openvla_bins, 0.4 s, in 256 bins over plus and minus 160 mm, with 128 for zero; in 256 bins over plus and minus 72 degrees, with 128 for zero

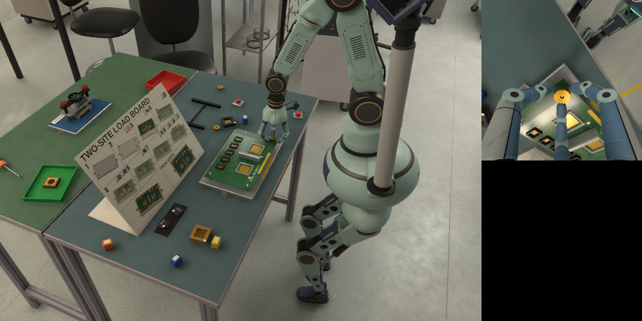R 121 -87 1466, -1 73 68, -5 68 -73, 33, tips 0 -25 146, 22 12 147, -22 12 146. Base. Camera 987, 1 -73 -68

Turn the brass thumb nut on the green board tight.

128 128 128 128 64 68 44 128 131 128 125 126 128 131 127 128 128 128 128
